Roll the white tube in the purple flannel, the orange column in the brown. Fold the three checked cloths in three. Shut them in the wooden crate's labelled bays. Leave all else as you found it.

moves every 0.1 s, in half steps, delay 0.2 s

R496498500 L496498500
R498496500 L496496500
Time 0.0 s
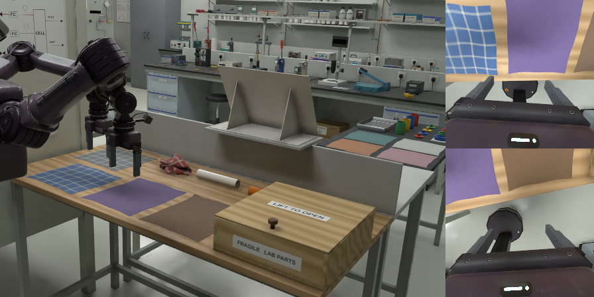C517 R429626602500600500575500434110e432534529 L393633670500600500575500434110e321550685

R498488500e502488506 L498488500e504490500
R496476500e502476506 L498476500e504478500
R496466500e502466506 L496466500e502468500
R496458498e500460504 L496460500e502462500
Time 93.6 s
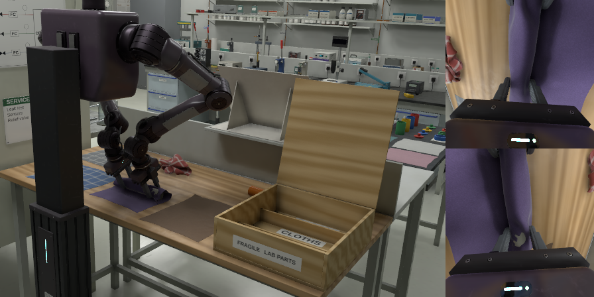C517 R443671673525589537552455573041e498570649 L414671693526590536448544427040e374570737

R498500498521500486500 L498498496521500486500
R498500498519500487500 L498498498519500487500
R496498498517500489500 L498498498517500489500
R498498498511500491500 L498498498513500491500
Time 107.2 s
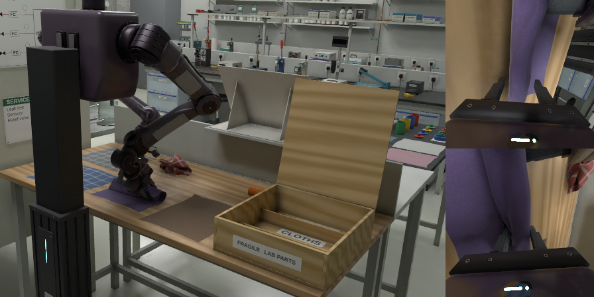C517 R441672670537577553544436563041e488576654 L411672689471587459450450429060e374570737

hold
L498500498500500500497
hold
L500500498500500500497
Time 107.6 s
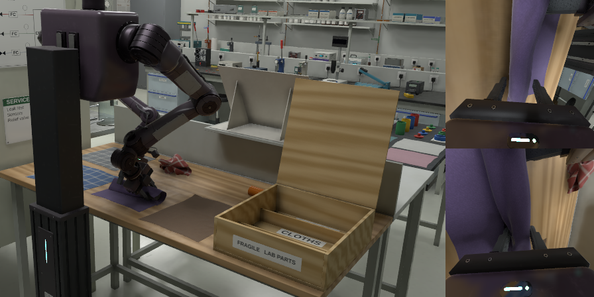C517 R441672670537577553544436563041e488576654 L411672689471587459450450429053e374570737

hold
L500498498500500500497
hold
L500498498500500500497
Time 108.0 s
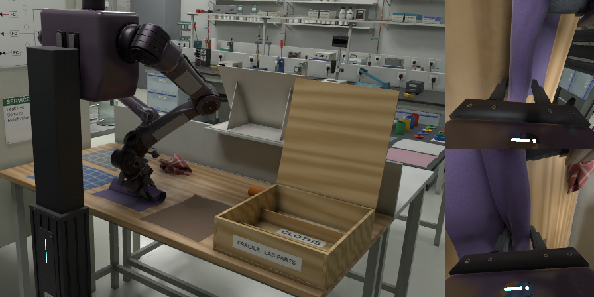C517 R441672670537577553544436563041e488576654 L411673689471587459450450429047e374570737

hold
L498500498500500500497
hold
L498498498500500500497
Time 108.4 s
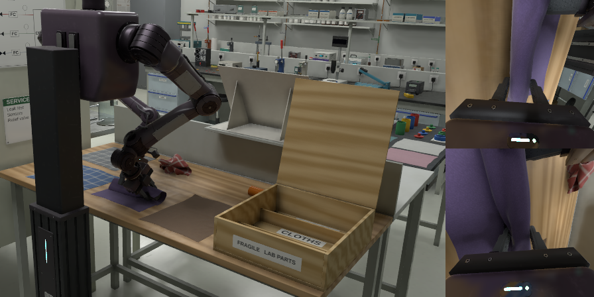C517 R441672670537577553544436563041e488576654 L411673689471587459450450429042e375570737

L498498498
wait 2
R500502498500502500507
R500500498500502500516 L498500500
R498494496500502502500
R496488494498500502525
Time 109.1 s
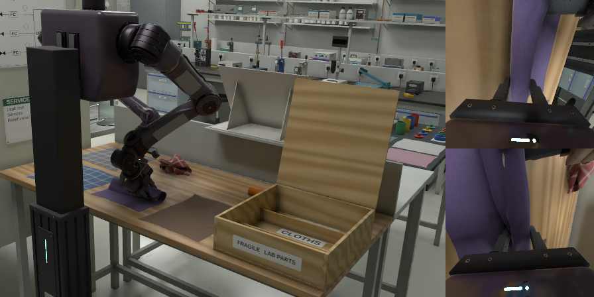C517 R441672670537577553544436563041e488576653 L411673689471587459450450429041e374570737

R493484489496500504500
R489486485496500504506
R493490489496500504500 L500498498502500498500
R496494494494500506505 L500498498506500496500
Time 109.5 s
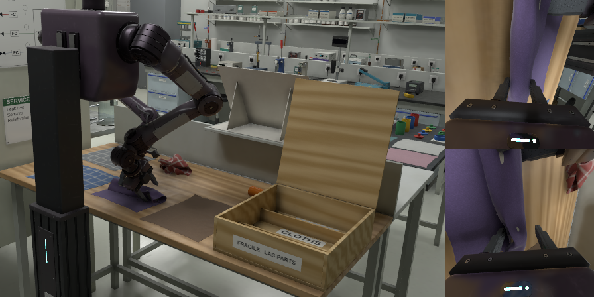C517 R440669669536578551545437564066e490576652 L411673689471587459450450429040e374570737

R498494496487500509500 L500498498513500491500
R494492494483500511506 L498500498517500487500
R493492491479500514500 L496500498521500486500
R495492492477500518500 L498498496525500482500
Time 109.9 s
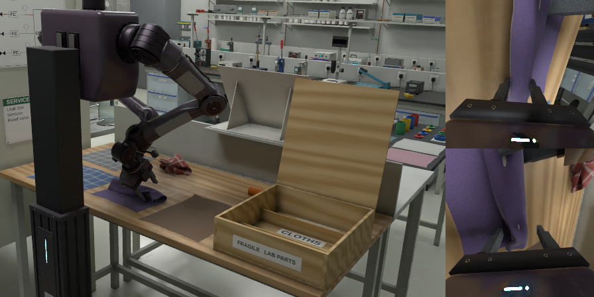C517 R439668668532583546548444567073e494575648 L411673689474590464448455427040e373570737

R498494498475500518500 L498500496528500480500
R498496502475500518500e513516439 L496500496527500482500
R502498500477500516500 L498498498525500482500
R502498502477500516500 L498498498525500482500
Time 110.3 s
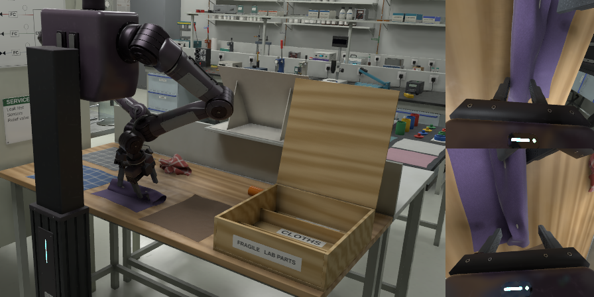C517 R438666667521593531554463576079e501576635 L411673689486597481444477421040e368569739

R502498502475500518500 L496498498525500482500
R500498500475500518500 L496498496525500482500e502504498
R500500500475500516500 L498498496525500482500
R500500500475500516500 L498496496525500482500
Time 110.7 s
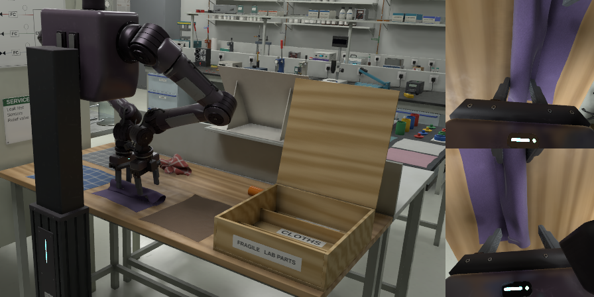C517 R439666667508599512557485581079e501579628 L411672688500600501442501419041e365570739

R500498502475500518500e500488524 L496498496525500482500
R500498502475500518500e503480534 L498498498528500480500
R502500500475500516500e503478538 L498498498528500480500
R500502500475500516497e501480538 L498498496525500482500
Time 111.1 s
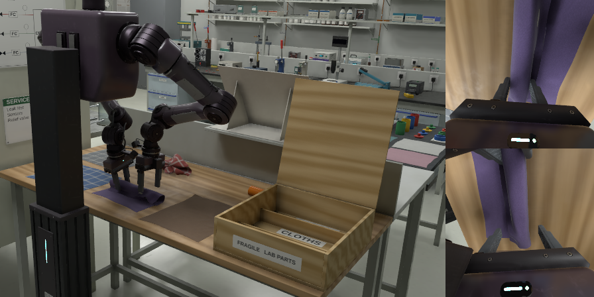C517 R439666668494600493557509581079e501578632 L410672688514597520444524421041e367572737

R500500502475500518500e497480540 L498496496525500482500
R500500500475500518500e495480540 L496496498525500482500
R500500500479500516500e493482538 L498496498523500484500
R500500500483500513497e491484535 L498498496519500485500
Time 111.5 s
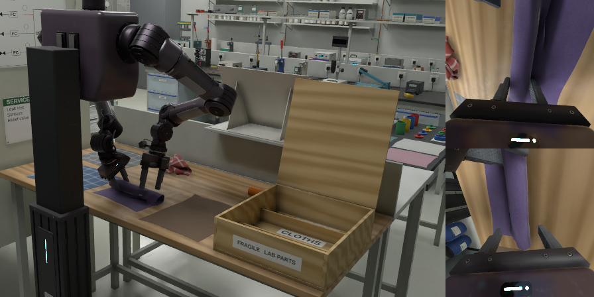C517 R439666668481595474555532577079e501573640 L410672687528588539449548428041e373575734

R500500500487500509500 L498498496515500489500
R500500500492500505500e493490519 L498498498508498495500
L498498498504498498500
L498498500502500498500
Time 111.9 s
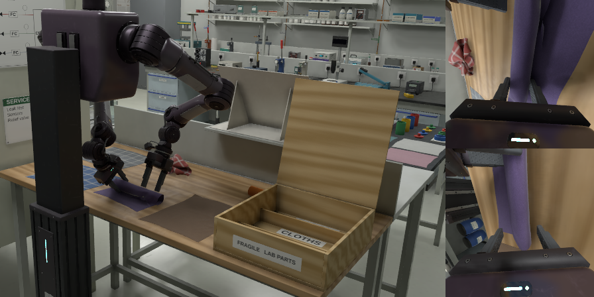C517 R440666669472588461550548572073e500570647 L410671687537578551455563437041e380578729

R498500498
hold
R498500498500500500497
R498502498
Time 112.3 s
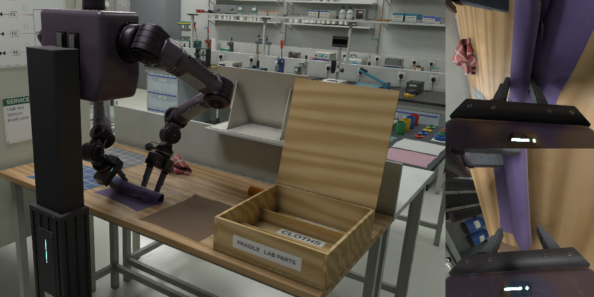C517 R439666669471587459550550571073e499569648 L410671687537576553456565438041e380578728

R496506496e499494508
R495512492500500500497
R493516491500500500497
R493518489
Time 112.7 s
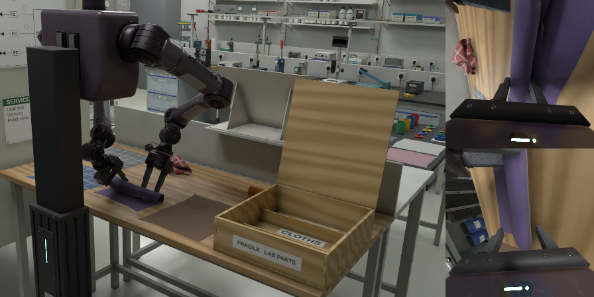C517 R439667668471587459550550571070e499569649 L410671687537576553456564438041e380578728

R493518489500500500497
R495514492
R496508494500500500497
hold
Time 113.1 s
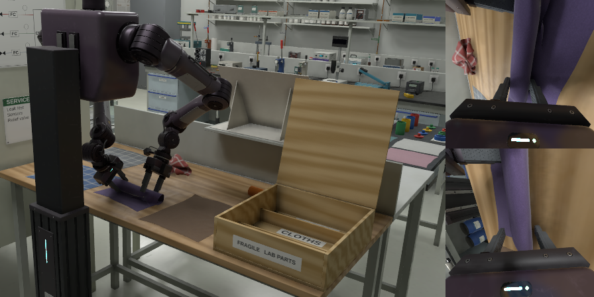C517 R438671666471586459550550571064e498571649 L410671687537576553456564438041e380578728

R498502496500500500497
hold
R498500498500500500497
hold
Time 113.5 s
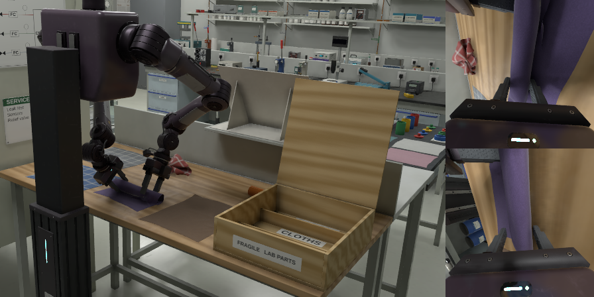C517 R438672666471587459550550571057e498571648 L410671687537576553456564438041e380578728

R498500498500500500497
hold
R498500498500500500497
hold
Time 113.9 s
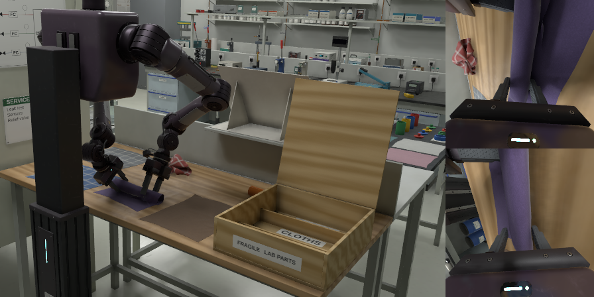C517 R438673666471587459550550571051e498571648 L410671687537576553456564438041e380578728

R498498498500500500497
hold
R498498500500500500497
hold
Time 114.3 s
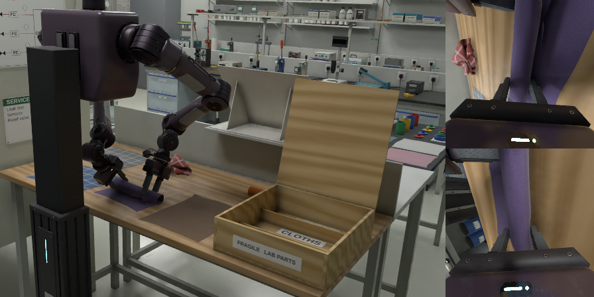C517 R438673666471587459550550571045e498571648 L410671687537576553455564438041e380578728

R498498498500500500497
hold
hold
hold
hold
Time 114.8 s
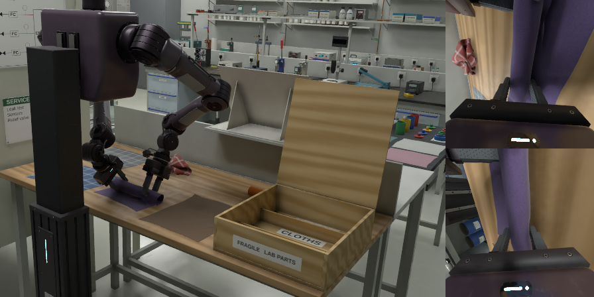C517 R438673666471587459550550571042e498571649 L410671687537577553455564438041e380578728

L498498500500500500507
R500500498 L498496500500500500516
R500500500 L498492498
L496488494498498500525
L493484489496498502500
L491482487496500504514
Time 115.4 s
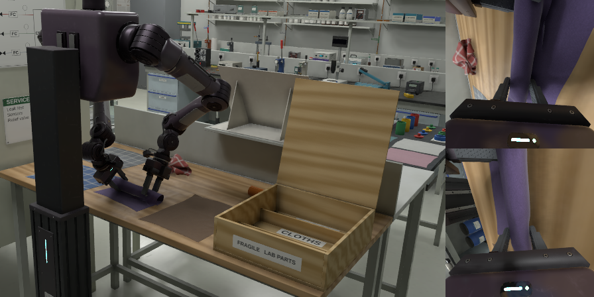C517 R438673666471586459550550571042e497571649 L410670687537577552455564438046e379578729

R498498498504500498500 L493488491496500504500
R498498498506500494500 L496494494494500504505
R498498498513500491500 L496494496487500507500
R498498498519500489500 L498494496483500513505
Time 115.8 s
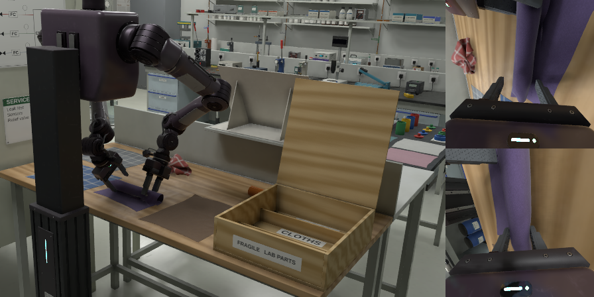C517 R438673666472588461551548571042e498571648 L408668685535580549454560435072e375578730

R498500496523500486500 L498494496479500516500
R498500496525500482500 L496494494477500516500
R498498498525500482500 L498494498475500516500
R498498500525500482500 L502496500475500516500e432512493
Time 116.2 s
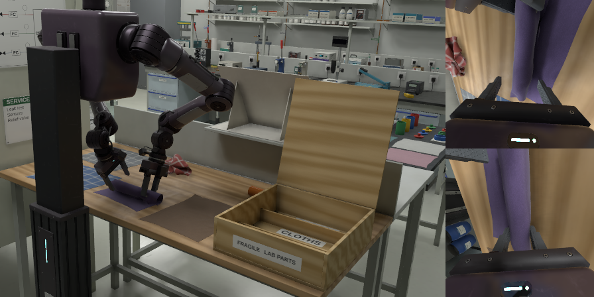C517 R438673666481595474555532577041e501570645 L408666684526589537448546427078e366577734

R500500500525500482500 L502498502475500516500
R500500498528500480500e500500498 L502498504475500518500
R500498498528500480500 L502498504477500518500
R498496498525500482500 L502498502477500518500
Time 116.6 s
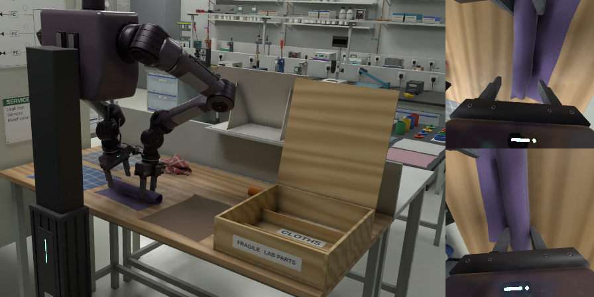C517 R437673666495600493558508581041e502571642 L408666685514597519444523421078e352580733

R498498498525500482500 L502500500475500518500
R498498498527500482500 L502500502475500518500e521492512
R498498498527500482500 L502500502477500516500e533482520
R498498498525500482500 L502500502477500518500e537478521
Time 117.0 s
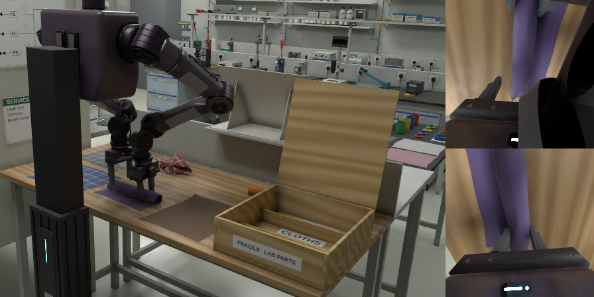C517 R437672666510599514557483580041e501572642 L409666685500600500442500419078e351582730

R498496498525500482500 L500500502475500518500e537478519
R500496498527500482500 L502500502475500518497e535478517
R500496498527500482500 L502500502475500518497e537480513
R498496498525500482500 L500500500475500516500e539480511
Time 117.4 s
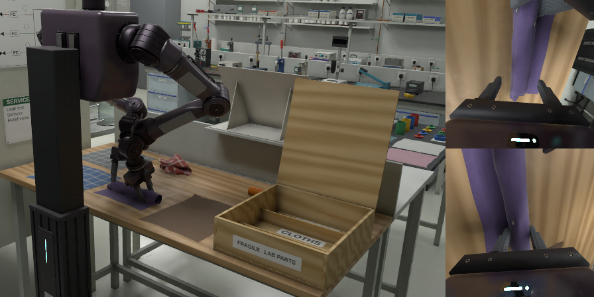C517 R437672665523592533553460575041e497575644 L409666686486597481443477421078e358577735

R496496496523500484500 L502500500479498514500e537482509
R498496498521500486500 L502500500481498513497e538484505
R498498498515500489500 L500500500485500509500
R498498498509500493500 L500500500492500505500e522490502
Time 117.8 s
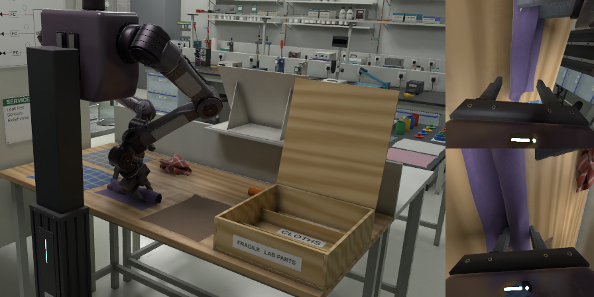C517 R437671665534580549546440565041e490578650 L410666687475590464448456427072e366573737

hold
hold
hold
L498500498
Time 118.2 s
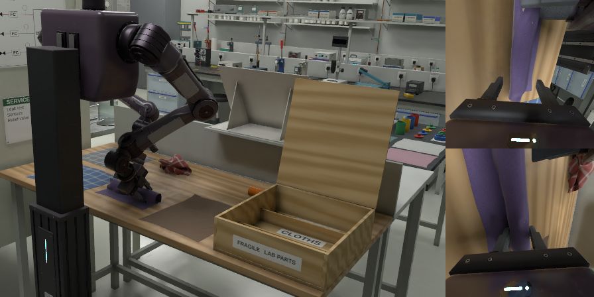C517 R437671665538576553543435562041e486580651 L410666687471587459450450429072e370571738

L496502496500500500497e512496501
L496508494
L496512494
L493516489500500500497
L491516489
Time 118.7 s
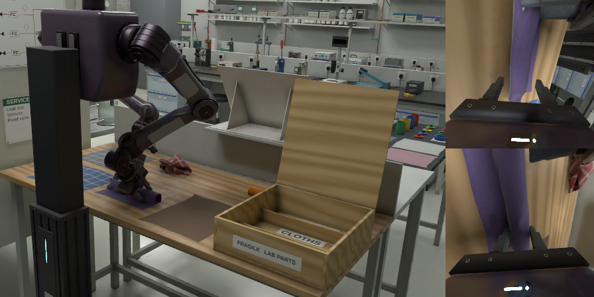C517 R437671665538576553544435562041e486580651 L410668686471587459450450429069e371570738

L493514491500500500497
L494512494
L496510494500500500497
hold
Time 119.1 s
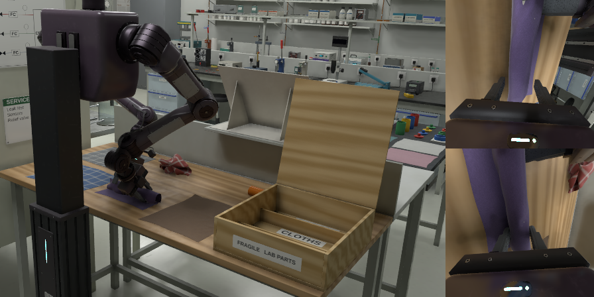C517 R437671665538576553544435562041e486580651 L408671685471586459450450429063e371572737

L498502496502500500496
hold
hold
L498498498500500500497
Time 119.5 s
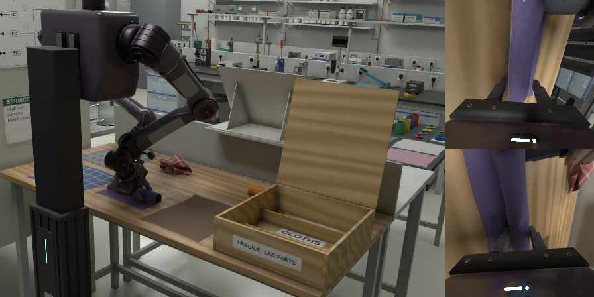C517 R437671665538576553544435562041e486580651 L408672684471587460450450429056e371573736

hold
L500500498500500500497
hold
L500498498500500500497
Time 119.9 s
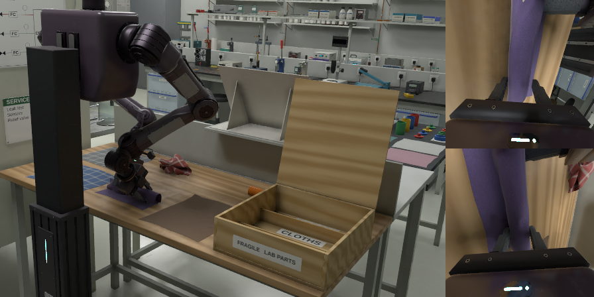C517 R437671665538576553544435562041e486580651 L408672684471587460450450429049e371573736

hold
L498498500500500500497
hold
L498500498500500500497
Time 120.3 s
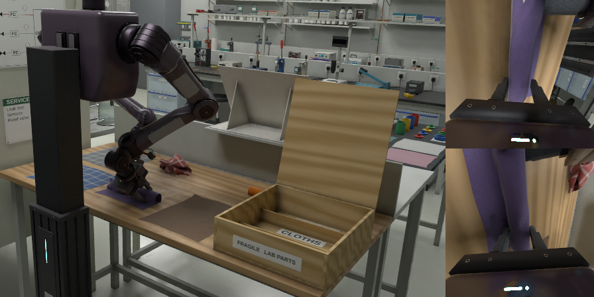C517 R437671665538576553544435562041e486580651 L408672684471587460450450429044e371573736

hold
L500498498500502500497
hold
L498500498
hold
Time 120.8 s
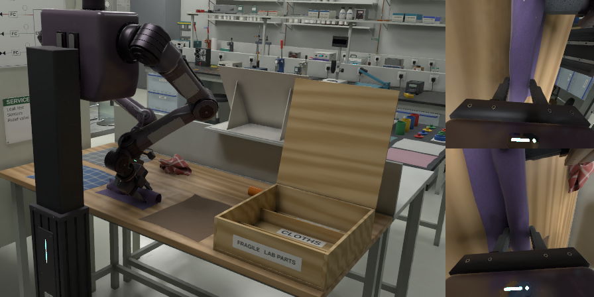C517 R437671665538576553543435562041e486580651 L408672684471587460450450429042e371573736

hold
R500498498502500500508
R500496498502500500516 L500500498
R498492496500502500500
R496488494498502502525
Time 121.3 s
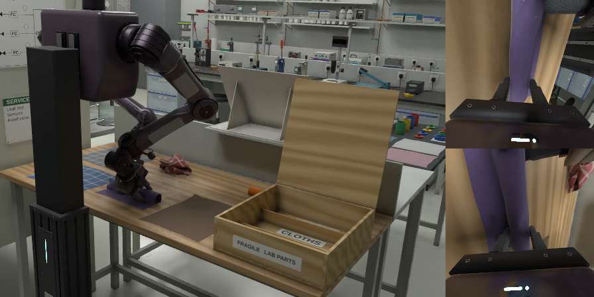C517 R437671665537576554543434562041e486580652 L408672684470587460450450429042e371573736

R493484489496500502500
R493482487496500502511 L498500500500500498500
R495488490496500504500 L498500500502500496500
R496494496496500506504 L498498498506500496500
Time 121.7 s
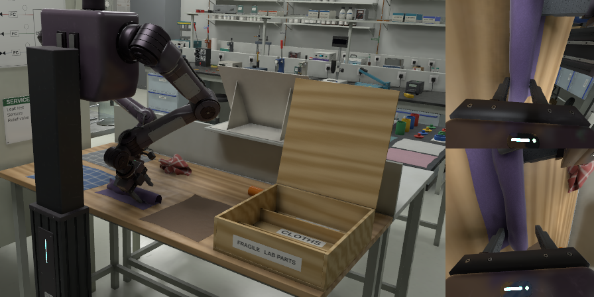C517 R436669664537577552545437563068e488580649 L408672684470587460450450429042e371573736

R496496498491500507500 L498498498511500493500
R496496496485500509506 L500500500515500489500
R496494496479500512500 L498500498519500485500
R496494494477500516500 L498500498523500484497
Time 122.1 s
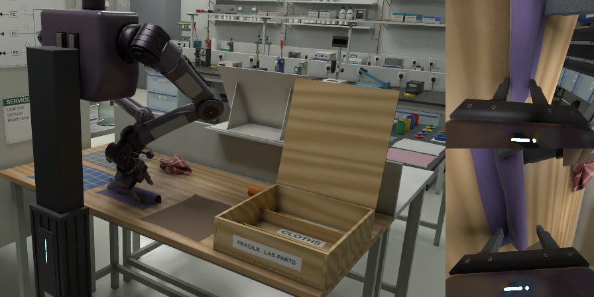C517 R435667663533582547548443567077e491579647 L408672684475590465448457427042e369573736

R498494496479500516500 L500498498525500482500
R500496500477500516500 L500498498525500482500
R500496504477500516500e517514435 L498498500525500484500
R502498502479500516503 L500498500523500482500
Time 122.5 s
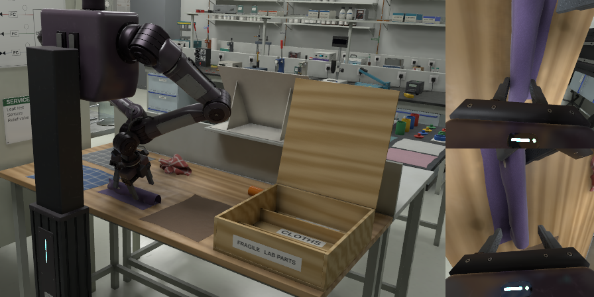C517 R435666662523592532553461575078e499578637 L408672684487597482443477421041e365572738

R502498502477500516500 L498498498523500482500e496500500
R502498502477500516500 L498498498525500484500
R502498502477500516500 L500498500525500482500
R502500502477500516500 L498498498523500482500
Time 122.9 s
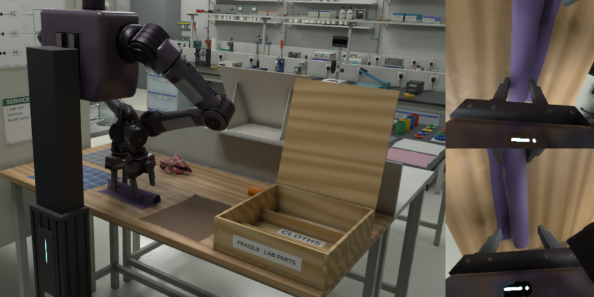C517 R435666663510598515557482580078e500582624 L408672684500600500442500419041e363573738

R502500504477500516500 L496496498523500484500
R502498504477500516500e504488530 L498496498525500482500
R502500502477500516500e507480539 L500496498525500482500
R502500502477500516497e507478541 L500496498523500484500
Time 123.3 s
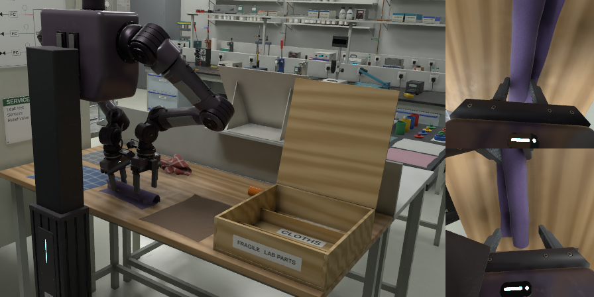C517 R436666664497600497558504582081e499582625 L408672684513597519443523421041e363575736

R502500502477500516500e505478540 L498498498523498482500
R502500502477500516500e503480540 L498498498525498482500
R500500500477500516500e499480540 L498496498525500482500
R500500500477500516497e497480540 L498496496523500484500
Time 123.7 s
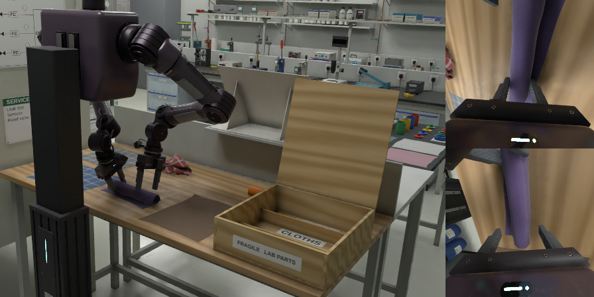C517 R437666665485597479556526579078e500578633 L408672684526589536448545427041e370576734

R500500502479500514500e495482538 L498496498521500486500
R502500502483500511500e493484534 L498496498517500487500
R500500500489500507500 L498498498513500491500
R498500500494500506500e497490518 L498498498508500495500
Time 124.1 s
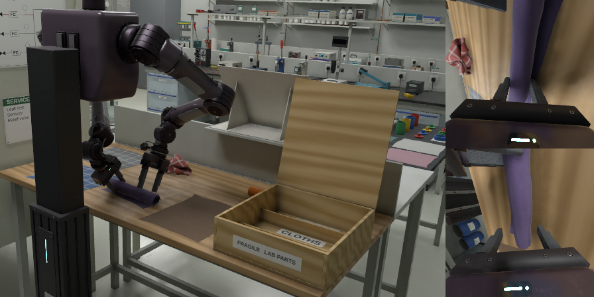C517 R437666665474589463552545573075e500574641 L408671684536578551454562436041e378579728

hold
R500498500500500500497
R498500498500500500500
hold
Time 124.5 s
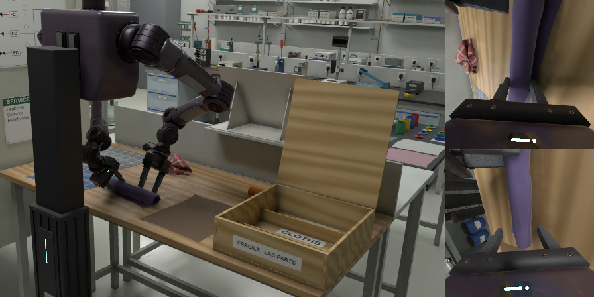C517 R437666665471587459550550571075e499572645 L408671684538574555457567440041e380581726

hold
hold
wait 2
R498502498
R498506496500500500497e499494508
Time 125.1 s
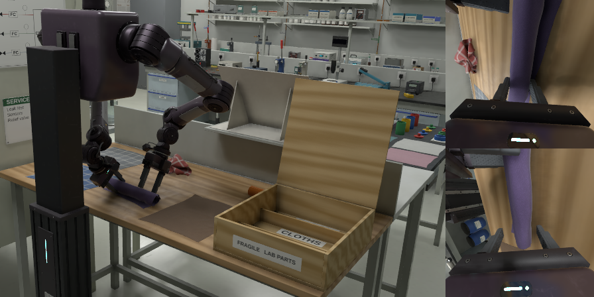C517 R437666665471587459550550571072e499572645 L408671684538575554456567439041e380581726

R496512494e497496510
R495516492500500500497
R493518489
R493518489500500500497
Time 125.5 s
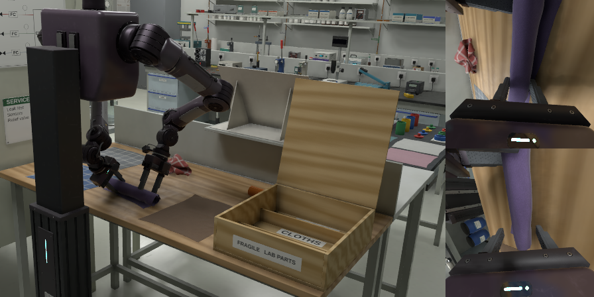C517 R437668665471587459550550571066e499571646 L408671684538575554456567439041e380581726

R493514491
R496508494500500500497
R498502498
R498500498500500498497
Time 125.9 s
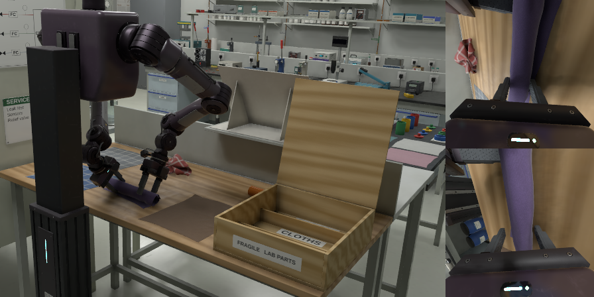C517 R436672663471586459550550571060e498573646 L408671684538575554456567439041e380581726

hold
R498500498500500500497
hold
R500498500502500500497
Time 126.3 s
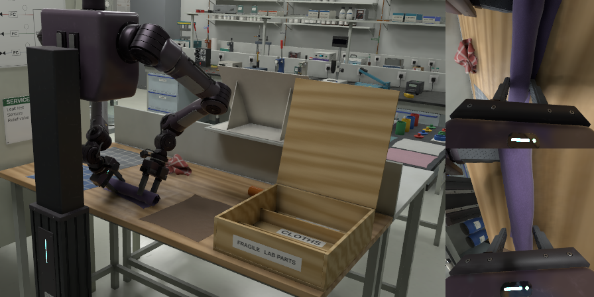C517 R435672663471587459550550571054e497574646 L408671684538575554456567439041e380581726

hold
R500500498500500500497
R498500498
R498498498500500500497
